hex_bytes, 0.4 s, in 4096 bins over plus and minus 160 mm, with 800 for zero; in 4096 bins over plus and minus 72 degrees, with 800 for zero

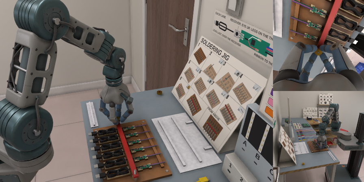R -86 603 759, 0 100 0, -99 0 16, 18, tips 0 -19 156, 18 0 157, 0 19 157, -19 0 157. Base. Camera 1459, -1 53 85, 100 2 0

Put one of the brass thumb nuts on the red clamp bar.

8027FC8097FF802CD4FA0800800800800800800800800800800800800800800800
